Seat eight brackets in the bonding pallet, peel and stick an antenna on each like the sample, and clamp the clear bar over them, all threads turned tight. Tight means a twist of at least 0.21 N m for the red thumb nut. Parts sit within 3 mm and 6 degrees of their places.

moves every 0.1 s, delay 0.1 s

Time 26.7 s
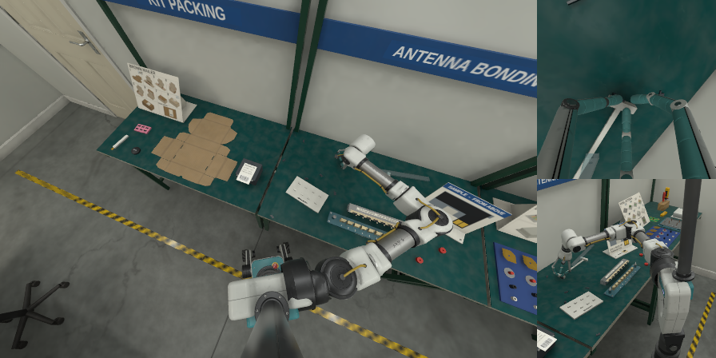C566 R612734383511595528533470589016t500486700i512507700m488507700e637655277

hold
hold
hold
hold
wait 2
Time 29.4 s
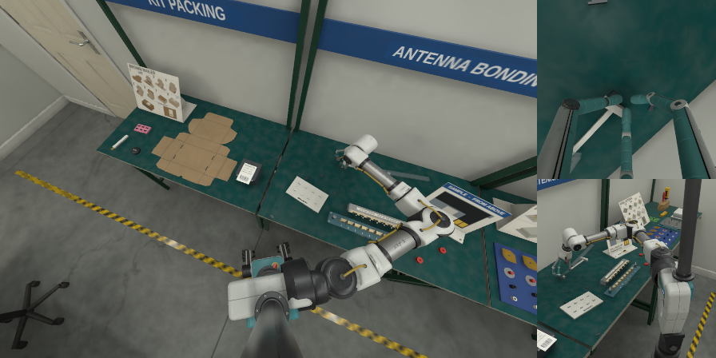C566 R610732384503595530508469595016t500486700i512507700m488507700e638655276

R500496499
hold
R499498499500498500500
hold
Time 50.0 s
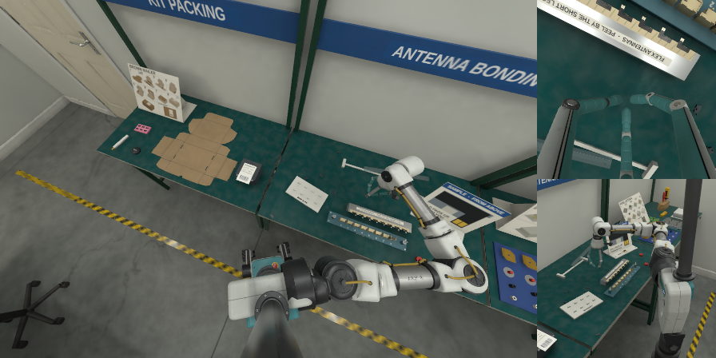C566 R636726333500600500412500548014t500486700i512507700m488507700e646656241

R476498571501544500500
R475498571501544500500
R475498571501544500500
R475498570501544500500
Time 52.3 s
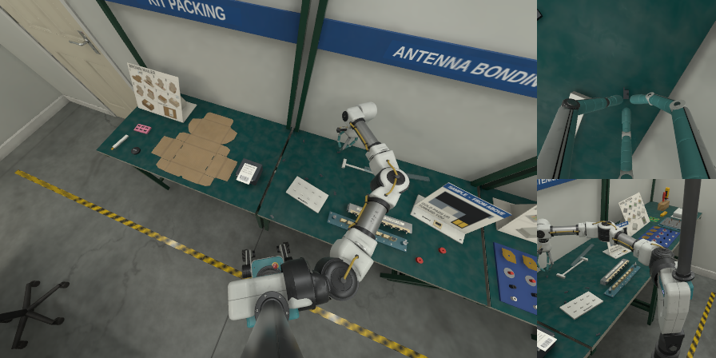C566 R613729404500600500545500590014t500486700i512507700m488507700e611650311

hold
hold
R499507498500501499500
R499516498500502499500
R499522498
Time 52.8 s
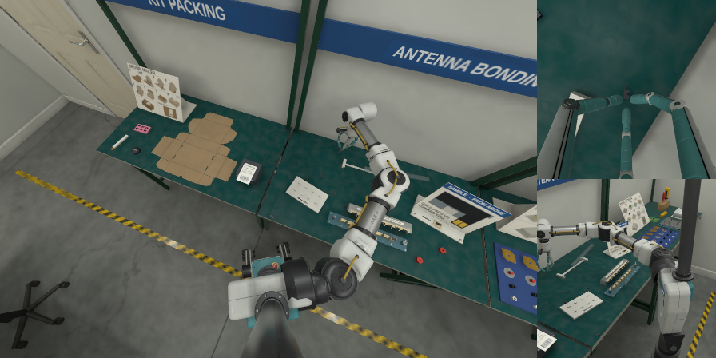C566 R613730404500600500545500589014t500486700i512507700m488507700e611650311

R499521498
R499516499
R499511498
R499506498
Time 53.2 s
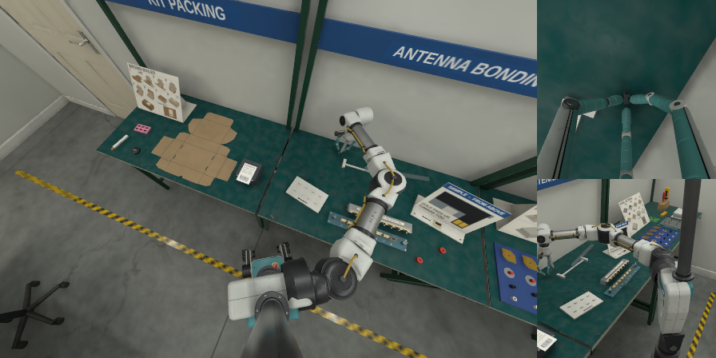C566 R613736404500600500546500589014t500486700i512507700m488507700e610653311

hold
R499500498
Rt500503500i497498500m503499500
Rt500502499i497498499m503498499
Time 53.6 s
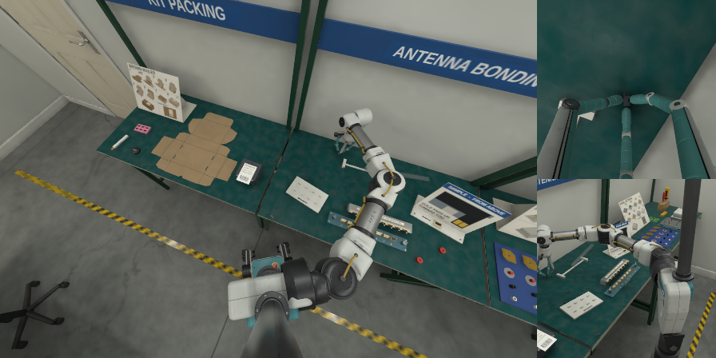C566 R613738404500600500546500589014t500486700i512507700m488507700e610654311

Rt500503499i496498498m504498498
Rt500500501i499500500m500499500
Rt500502500i497498500m502499500
Rm502499500
Rt500503499i497498499m503498499
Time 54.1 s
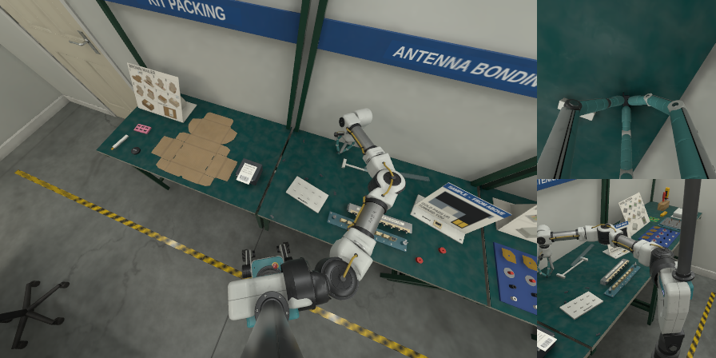C566 R613738404500600500546500589007t500489700i508505699m491505699e610654311

hold
Rm502499500
hold
R499498498
R499497498
R499495498
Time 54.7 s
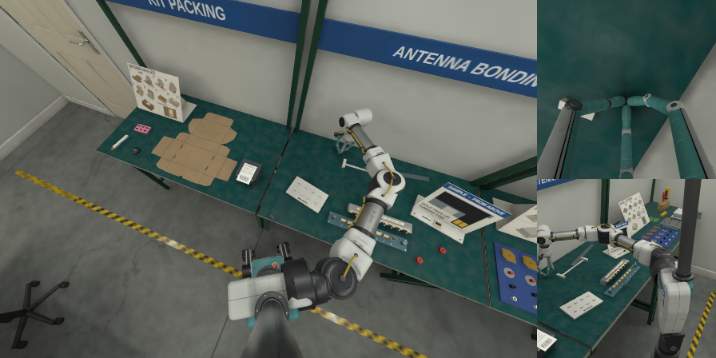C566 R613738404500600500546500589004t500491699i507504699m493504699e610654311

R499492498
R499488499
R499483498
R499480498e497492502
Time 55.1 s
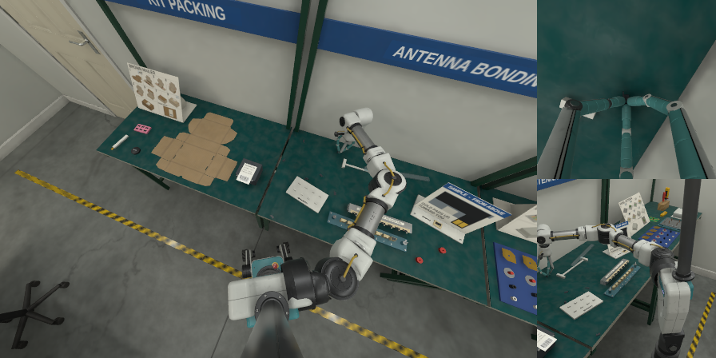C566 R613736404500600500546500589003t500491699i507504699m494504699e610654311

R499483498
hold
hold
hold
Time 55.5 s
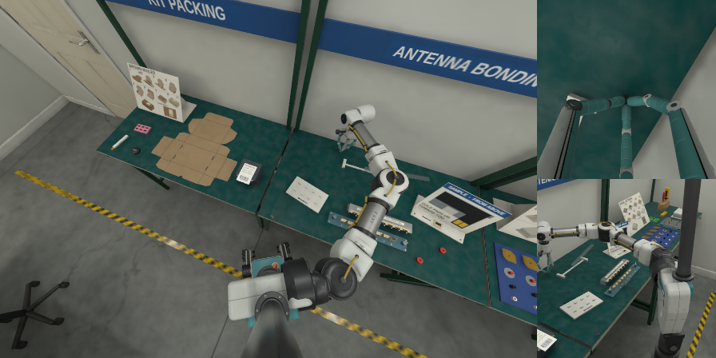C566 R613732404500600500546500589003t500491699i507504699m494504699e611651311

hold
R502496485500492500500
R506493470500483500500
R512490451500472500500
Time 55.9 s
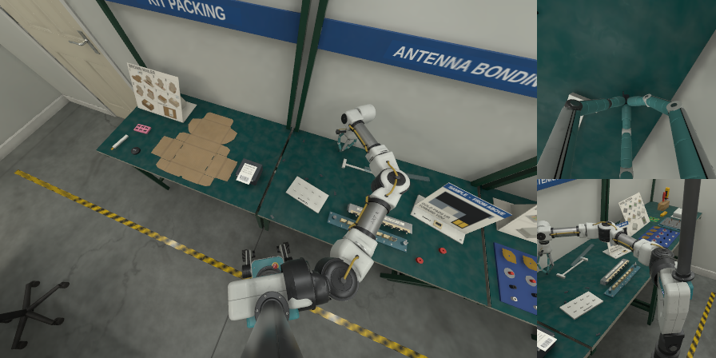C566 R613731402501600500543500590003t500491699i507504699m494504699e612651310

R515488439500465500500
R517488432500460500500
R517488429500458500500e546499436
R518489428499457501500e540500435
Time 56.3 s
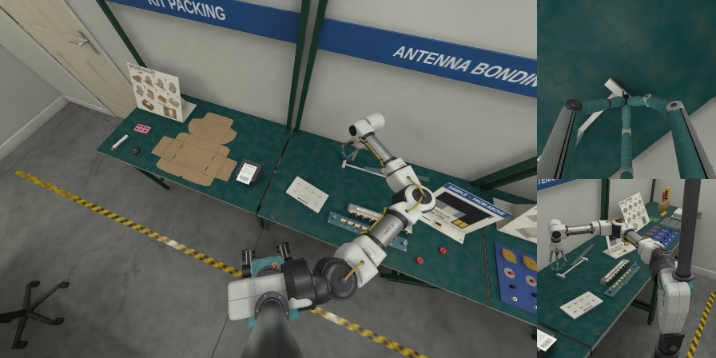C566 R618728385501600501507499600003t500491699i507504699m494504699e627650294

R517490428499456501500
R517492428499456500500
R517494428499456500500
R517496428499457500500
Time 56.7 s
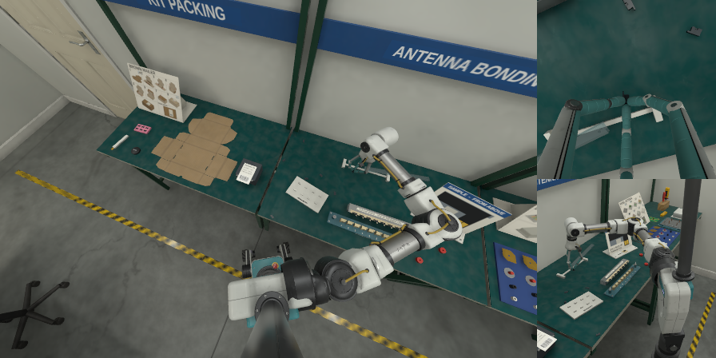C566 R624726363500600501461499592003t500491699i507504699m494504699e639651273

R518498428499457500500
R518498428499456500500
R518498428499456500500e510510431
R518499428499456500500e505512431
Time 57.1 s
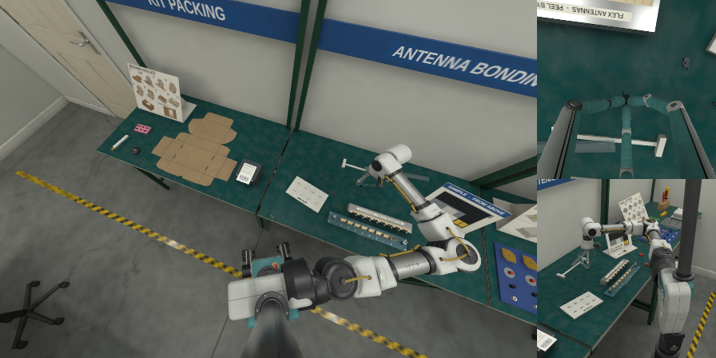C566 R630725341500600501424499565003t500491699i507504699m494504699e645653252

R517499429499456500500e501514430
R517499429499456500500
R517498429499456500500
R518498428499457500500
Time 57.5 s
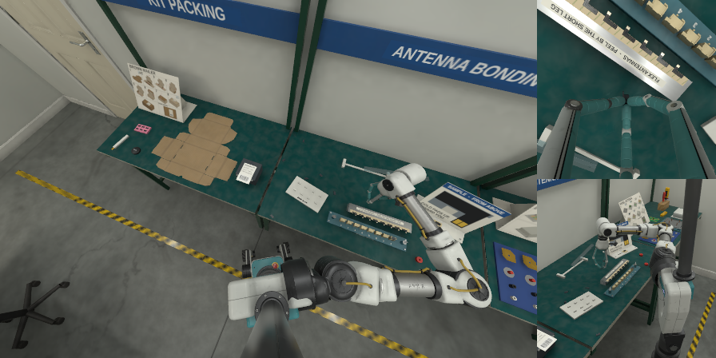C566 R636726320500600501403500523003t500491699i507504699m494504699e646657230

R518497428500457500500e483508429
R518497428500456500500e479510430
R517496429500456499500e475509432
R517496432499458499500e474506438
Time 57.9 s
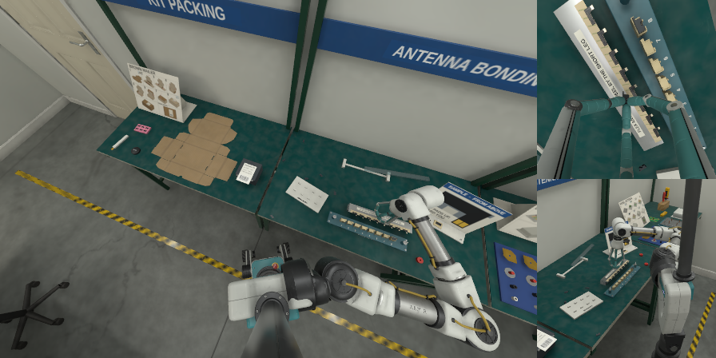C565 R642725297500600501403500476003t500491699i507504699m494504699e642659207

R515498438499462499500e474504446
R511505452499471500500e479503461
R507512468499480500500e485503474
R503512484
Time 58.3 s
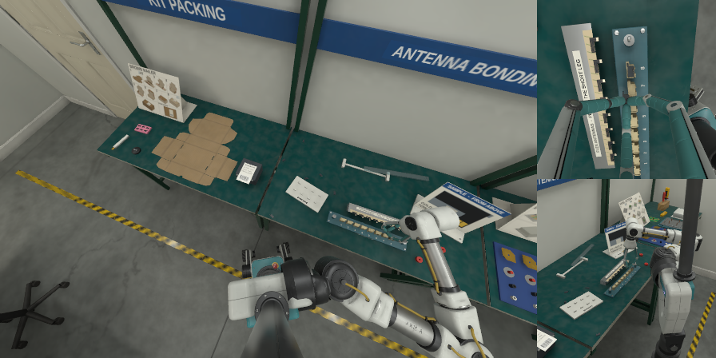C565 R647725280500600501419500441003t500491699i507504699m494504699e634662189

R501508493
hold
hold
hold
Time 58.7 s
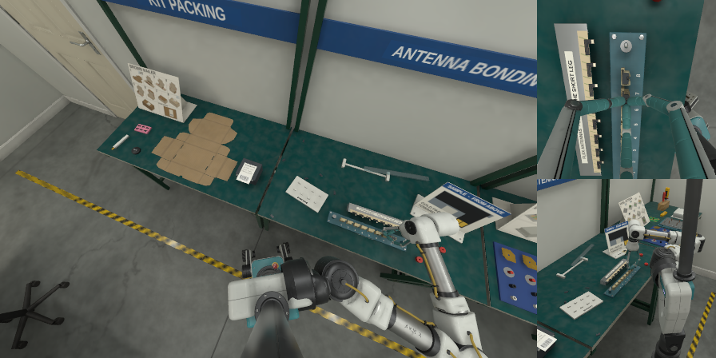C565 R647728277500600500423500436003t500491699i507504699m494504699e632662186

R499499500
hold
hold
R499499501
R499499502
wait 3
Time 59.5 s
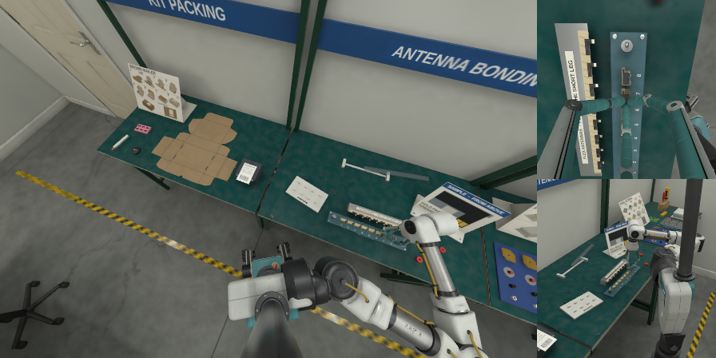C565 R647728277500600500423500436003t500491699i507504699m494504699e632662186

hold
R499501500500501500500
R499503499500503500500
R499504499
R499504499
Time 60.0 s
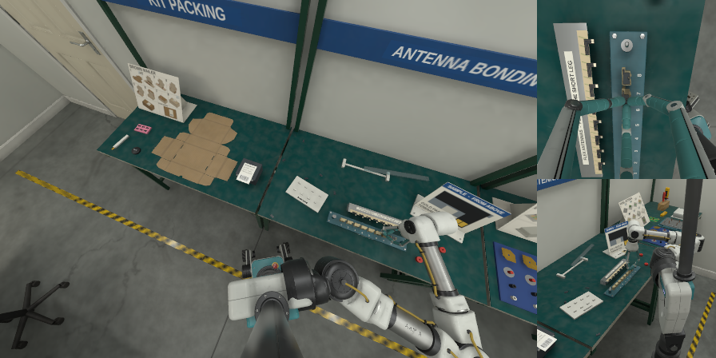C565 R647729277500600500422500438003t500491699i507504699m494504699e632662186

Rt500500499i500499500m499501500
Rt500497500i503501500m496502500
Rt500496501i505502501m494503501
Rt500496501
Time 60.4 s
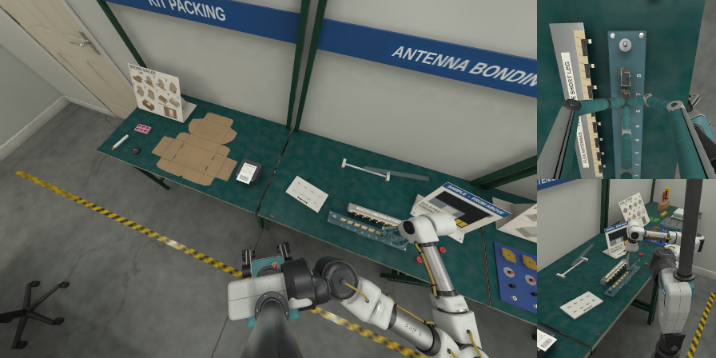C565 R647730277500600500421500438007t500489699i508505699m492505699e632662186

Ri503502500
Rm499501500
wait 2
R492491507501504500500
R483485515501508500500e508500515
